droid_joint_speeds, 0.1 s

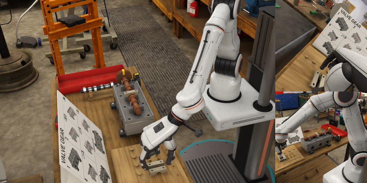R joints -46 17 112 -61 40 75, 529 372 57, 0 -1 -100, 100 1 0, 45, tips 21 21 177, 22 110 178, 9 63 90, -14 60 80, -31 59 73. Torso joints 472. Base. Camera 758 1172 958, -17 -81 -56, -97 24 -5

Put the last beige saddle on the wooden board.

[0.26, -0.48, 0.24, 0.30, 0.01, -0.56, 0.63, 0.000, 0.000, 0.000, 0.000, 0.000, 0.000, 0.000, -0.005, 0.020, 0.000, 0.000, 0.000, 0.011, -0.005, 0.046, 0.000, 0.000, 0.000, 0.00]
